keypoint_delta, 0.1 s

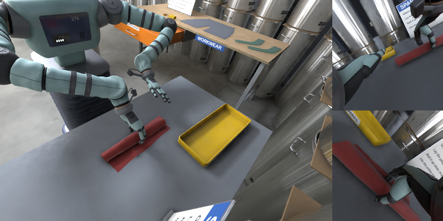R -57 526 376, 0 100 0, 71 0 -70, 50, tips 13 8 104, 18 69 105, 4 71 105. L -3 509 568, 2 88 -47, -75 33 57, 25, tips 47 -87 63, 23 -120 81, 3 -128 86. Base. Camera 550, 8 70 71, 99 -12 0

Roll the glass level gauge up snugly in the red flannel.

R499500500507501494494501507t500505500i500495500m500495500 L500500500503498497496501502t501500501i500500500m500500500 B500500500
